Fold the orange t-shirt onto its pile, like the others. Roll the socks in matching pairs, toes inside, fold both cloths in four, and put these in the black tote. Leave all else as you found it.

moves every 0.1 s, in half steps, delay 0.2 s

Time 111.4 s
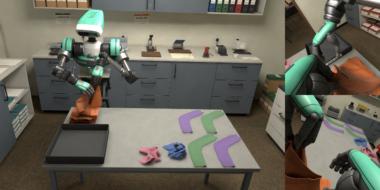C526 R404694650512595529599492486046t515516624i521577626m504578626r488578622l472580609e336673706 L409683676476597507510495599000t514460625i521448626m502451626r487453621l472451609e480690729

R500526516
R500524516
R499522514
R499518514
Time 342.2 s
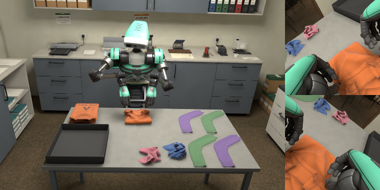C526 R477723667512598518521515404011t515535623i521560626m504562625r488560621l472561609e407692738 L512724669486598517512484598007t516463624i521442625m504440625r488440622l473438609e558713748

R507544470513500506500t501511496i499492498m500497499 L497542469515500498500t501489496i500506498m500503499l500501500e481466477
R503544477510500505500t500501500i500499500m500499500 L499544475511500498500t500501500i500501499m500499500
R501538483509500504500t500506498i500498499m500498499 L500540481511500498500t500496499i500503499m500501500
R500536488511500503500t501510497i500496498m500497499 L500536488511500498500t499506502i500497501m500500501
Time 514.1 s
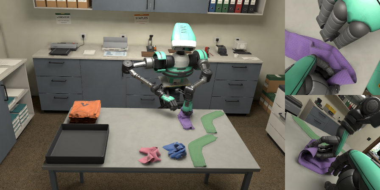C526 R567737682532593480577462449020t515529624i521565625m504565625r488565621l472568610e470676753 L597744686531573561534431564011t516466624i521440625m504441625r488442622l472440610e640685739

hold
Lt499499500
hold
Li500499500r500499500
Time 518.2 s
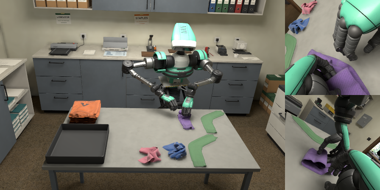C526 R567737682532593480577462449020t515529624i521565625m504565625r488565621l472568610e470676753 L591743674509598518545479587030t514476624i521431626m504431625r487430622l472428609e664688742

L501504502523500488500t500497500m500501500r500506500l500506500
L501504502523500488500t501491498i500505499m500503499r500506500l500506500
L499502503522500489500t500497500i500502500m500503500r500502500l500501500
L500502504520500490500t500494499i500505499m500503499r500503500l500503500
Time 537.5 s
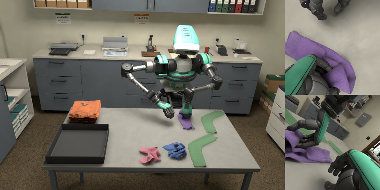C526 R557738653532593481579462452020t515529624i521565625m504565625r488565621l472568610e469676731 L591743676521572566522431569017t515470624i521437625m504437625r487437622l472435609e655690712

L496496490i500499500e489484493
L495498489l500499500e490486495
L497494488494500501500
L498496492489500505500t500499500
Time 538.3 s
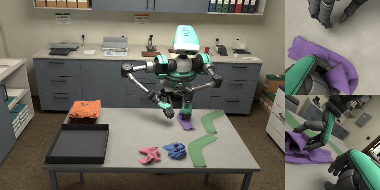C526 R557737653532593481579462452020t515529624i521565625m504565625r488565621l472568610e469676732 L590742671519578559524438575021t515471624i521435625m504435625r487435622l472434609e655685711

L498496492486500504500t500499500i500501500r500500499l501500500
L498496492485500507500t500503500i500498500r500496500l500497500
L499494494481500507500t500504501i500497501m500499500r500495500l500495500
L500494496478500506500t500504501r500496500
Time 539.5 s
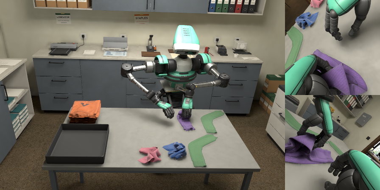C526 R557737653532593481579462452020t515529624i521565625m504565625r488565621l472568610e469676732 L588740665506598518531481593023t515472624i521434626m504434625r487434622l472432609e670685715

hold
hold
L500498500
hold
hold
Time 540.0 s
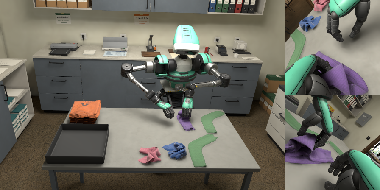C526 R557738653532593481579462452020t515529624i521565625m504565625r488565621l472568610e469676731 L588740665505599515531485594023t515472624i521434626m504434625r487434622l472432609e672685715

L499500498497500499500t500503500i500498500m500498500r500497500l500497500
L500500496494500501500
L499498494492500502500t500505500i500496500m500496500r500496500l500496500
L499498494494500501500t500502500i500498500m500498500r500499500l500498500
L500500496494500501500t500504500i500495500m500495500r500496500l500496500
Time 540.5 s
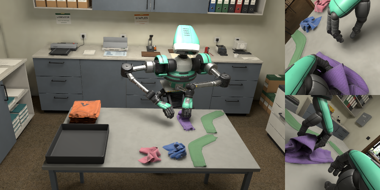C526 R557738653532593481579462452020t515529624i521565625m504565625r488565621l472568610e469676731 L588740664504599513531487594027t515474624i521433626m504432625r487432622l472430609e672686716

L500500496t500502500i500498500m500498500r500498500l500498500
L500500496497500502500t500505500i500495500m500495500r500494500l500495500
L497496495495500503500t500502500i500498500m500499500r500498500l500498500
L499490498t500504500i500496500m500497500r500497500l500496500
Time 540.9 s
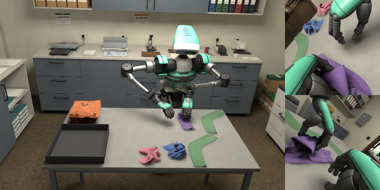C526 R557737653532593481579462452020t515529624i521565625m504565625r488565621l472568610e469676731 L587740663503600509531491595035t515478624i521428626m504428625r487428622l472426609e673686716

L501484502496500500500t500502500i500499500l500499500
L501480502496500500500t500502500i500498500m500498500r500498500l500498500
L499478503494500501500t500502500m500498500r500498500
L499478503i500498500l500498500
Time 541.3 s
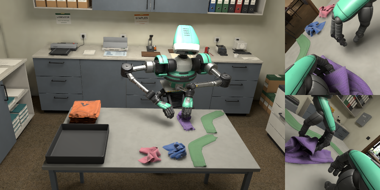C526 R557738653532593481579462452020t515529624i521565625m504565625r488565621l472568610e469676731 L587738662502600505531494595042t515482624i521425626m504425625r487424622l472422609e673686716

L501478502497500502500
L501478502497500502500
L501480502496500500500
L501488502
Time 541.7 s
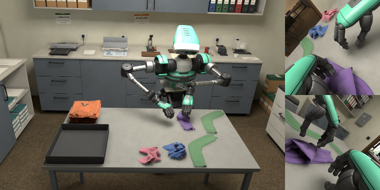C526 R557737653532593481579462452020t515529624i521565625m504565625r488565621l472568610e469676731 L587733663501600502531498595045t515483624i521423626m504423625r487423622l472420609e675684716

hold
hold
hold
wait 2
L499506491504504500500
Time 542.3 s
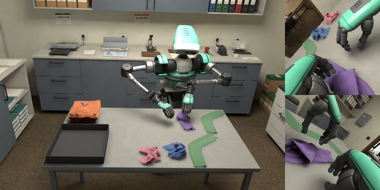C526 R557738653532593481579462452020t515529624i521565625m504565625r488565621l472568610e469676731 L587731663500600500531500595046t515483624i521423626m504423625r487423622l472420609e675683716

L497512480508510498500
L497514476511512495500
L495514477511512495500e480494491
L495514477510512496500e478494490
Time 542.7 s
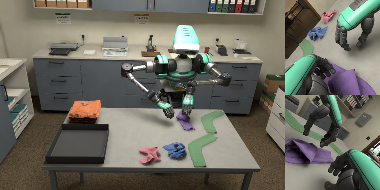C526 R557737653532593481579462452020t515529624i521565625m504565625r488565621l472568610e469676731 L587733660502600504536495593046t515483624i521423626m504423625r487423622l472420609e674684716

L496514479510512496500t500498500i500501500r500501500l500501500
L499518487t500499500m500501500
L500522496502502499500t500498500i500502500m500502500r500502500l500502500
L500526500t500499500
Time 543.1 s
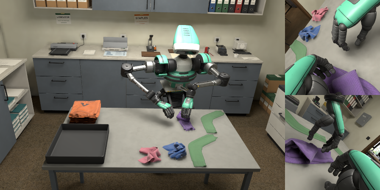C526 R557737653532593481579462452020t515529624i521565625m504565625r488565621l472568610e469676731 L586736656506599512543487589044t515482624i521423626m504423625r487423622l472421609e669683714

L501526502500500500500t500499500i500502500m500502500l500502500
L501526502502500499500t500495499i500503499r500501500
L500522500t500497500i500504500m500502500r500503500l500502500
L500514500t500497500i500503500m500501500r500507500l500506500
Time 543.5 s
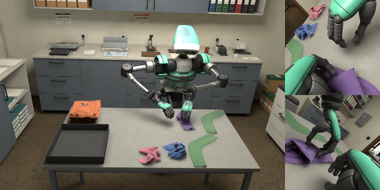C526 R557738653532593481579462452020t515529624i521565625m504565625r488565621l472568610e469676731 L586741656506599513543486589041t515481624i521425626m504425625r487424622l472423609e668686714

Lt501489498i500507499m500503499l500507500
Lt502477494i499513497m500507498r500506500l500506500
L500500500502500499500t503471490i499516496m500510498l500504500
Lt502478492i500513496m500509498r500504500l501504500
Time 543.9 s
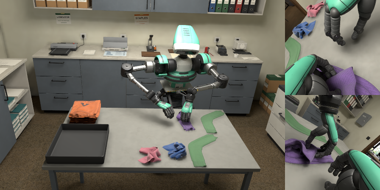C526 R557737653532593481579462452020t515529624i521565625m504565625r488565621l472568610e469676731 L586744656507599513543485589021t516468622i521434624m504429624r487432622l472430609e668687714

Lt501487495i500510497m501507499r500505500l501505500
L499500503502500499500t501488495i500511497m501505499r500505500l500505500
Lt501487495i499512497m500505500r500504500l500504500
L500500500502500499500t501486494i499513496m500505499r500503500l500503500
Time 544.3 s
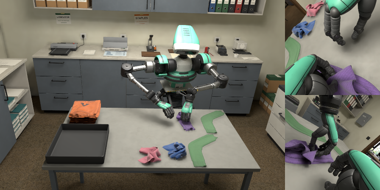C526 R557738653532593481579462452020t515529624i521565625m504565625r488565621l472568610e469676731 L586744656507599514543484589004t517457619i521439624m504437623r487436622l473435609e667687714

L500500500503500498500t501485494i499514496m500506499r500503500l500503500
L500500500504500500500t501484493i500515495r500503500l500503500
L500498500504500500500i500516495m500506499r500503500l500503500
Lt501482492i500517494m500506498r500503500l500503500
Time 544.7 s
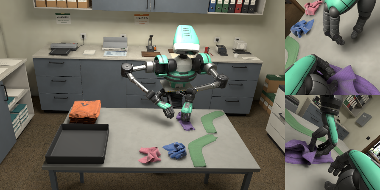C526 R557737653532593481579462452020t515529624i521565625m504565625r488565621l472568610e469676731 L586744656508598517543482588002t517457620i520439625m504440624r487441622l472439609e666687714

Lm500507498
Li499517494r500502500l500502500
Lt501481491
Lm501507497r500502500l500501500
Ll500501500
Lt501480491i500518493
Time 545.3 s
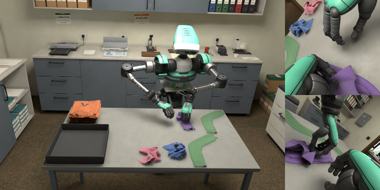C526 R557737653532593481579462452020t515529624i521565625m504565625r488565621l472568610e469676731 L586744656508598518543480588002t517457621i521439626m504442624r487446622l472444609e666687714

Li500519493m500507497l500501500
Lt501479490
Lt501479490r500501500
L500500500m500508497l500501500
hold
Li499520493
Lt501478490r500501500
Li498520492l500501500
L501498502t501477489i497520492m501508497r500501500
L502492503496500500500t501476489i498521492r500501500l500502500
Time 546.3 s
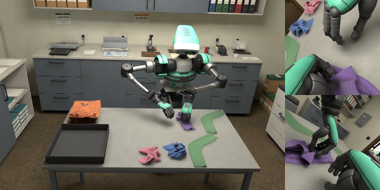C526 R557737653532593481579462452020t515529624i521565625m504565625r488565621l472568610e469676731 L586744656508598518543480588001t518458622i523440626m503443625r487447622l472445609e666687714

L503482505490500504500r500501500
L504474510485500507500t501476488m501509496r500501500
L505468511482500509500i496522491r500502500
L506466513482500509500l500501500e538488512
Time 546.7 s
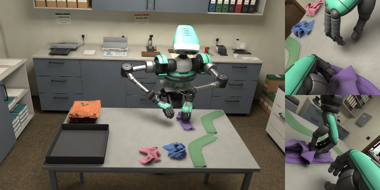C526 R557738653532593481579462452020t515529624i521565625m504565625r488565621l472568610e469676731 L587743656507599514543484589001t519457623i524440627m504443625r487448622l472447609e668686714

L507468515484500508500
L508470514485500507500
L508470514490500506500t500476488
L508470514491500505500
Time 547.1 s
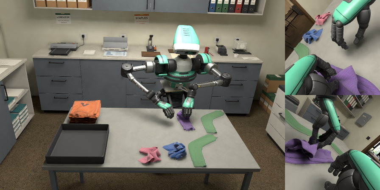C526 R557738653532593481579462452020t515529624i521565625m504565625r488565621l472568610e469676732 L588736659501600501544498590000t519457622i523440627m504444625r487450622l472448609e675685717

L509470515491500505500
L512470516490500504500
L510472517490500504500
L510472517491500505500
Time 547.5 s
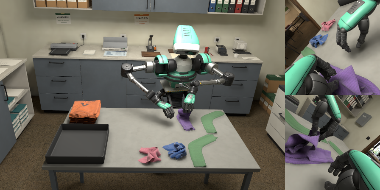C526 R557737653533593481579462452020t515529624i521565625m504565625r488565621l472568610e469676732 L590729662496600492543508590000t519457622i523439627m504444625r487450622l472448609e682683720

L513474518491500505500
L511480514
L506486510497500502500
hold
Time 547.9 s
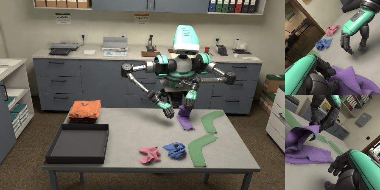C526 R557737653532593481579462452020t515529624i521565625m504565625r488565621l472568610e469676732 L592723665493599486543516589000t519457622i523439627m504444625r487450622l472448609e687683723

hold
L500500500
hold
hold
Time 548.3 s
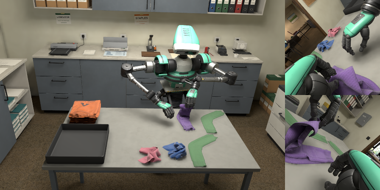C526 R557737653532593481579462452020t515529624i521565625m504565625r488565621l472568610e469676732 L593722666492599485543517589000t519457622i523439627m504444625r487450622l472448609e688683723

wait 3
L503502505
L506506510e509496506
L508510514
L508510514
L507512512
L505510511
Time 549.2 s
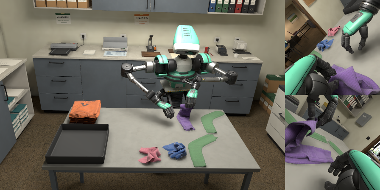C526 R557737653532593480579462452020t515529624i521565625m504565625r488565621l472568610e469676732 L594723667492599485543517589000t519457622i523439627m504444625r487450622l472448609e689682724

L502504508
L502500503
hold
hold
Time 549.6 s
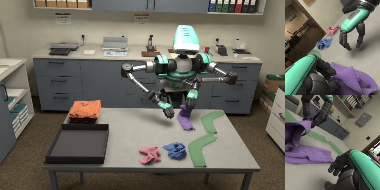C526 R557738653532593481579462452020t515529624i521565625m504565625r488565621l472568610e469676731 L595725670492599485543517589000t519457622i523439627m504444625r487450622l472448609e691683726

hold
hold
B493502500
B479505500
B464508500
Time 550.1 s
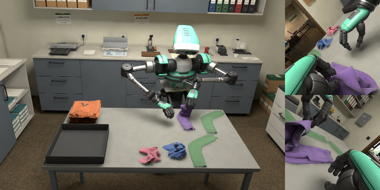C526 R557738653532593481579462452020t515529624i521565625m504565625r488565621l472568610e469676731 L595725670492599485543517589000t519457622i523439627m504444625r487450622l472448609e691683726

B453510500
B449511500
B452510500
B463508500
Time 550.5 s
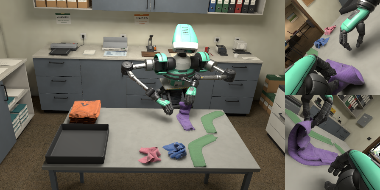C526 R556737673533593480579462452020t515529624i521565625m504565625r488565621l472568610e468676751 L594725690492599485543517589000t519457622i523439627m504444625r487450622l472448609e690683745

L502504492500500500500 B479505500
L501504490
hold
hold
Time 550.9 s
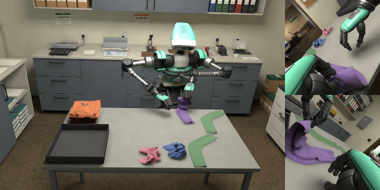C526 R556737685532592480579462452020t515529624i521565625m504565625r488565621l472568610e468676762 L594724702493598484543518589000t519457622i523439627m504444625r487450622l472448609e690683756

hold
hold
hold
hold
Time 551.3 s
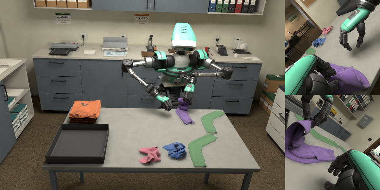C526 R556737683532593481579462452020t515529624i521565625m504565625r488565621l472568610e468676762 L594725700492598484543517589000t519457622i523439627m504444625r487450622l472448609e690683756

hold
hold
hold
hold
